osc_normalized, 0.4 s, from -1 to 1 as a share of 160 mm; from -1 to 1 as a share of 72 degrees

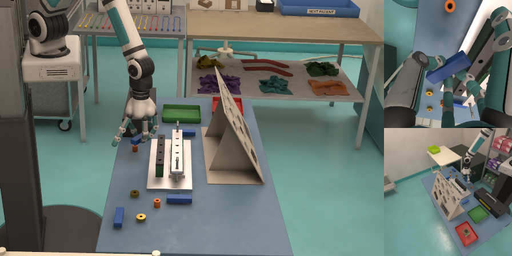R 364 -344 927, 0 -1 -100, 72 -69 0, 23, tips 0 -20 147, 94 -30 142, 11 16 147, -11 16 146, -100 -33 140. Base. Camera 204 -1991 1802, 18 87 -45, 98 -18 4

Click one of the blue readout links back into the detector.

[0.429, 0.205, 0.103, 0.001, -0.005, -0.498, 0.89, 0.000, 0.000, 0.000, -0.021, 0.003, 0.010, 0.003, -0.007, 0.002, 0.000, 0.000, 0.000, 0.000, 0.000, 0.000, 0.000, 0.000, 0.000]
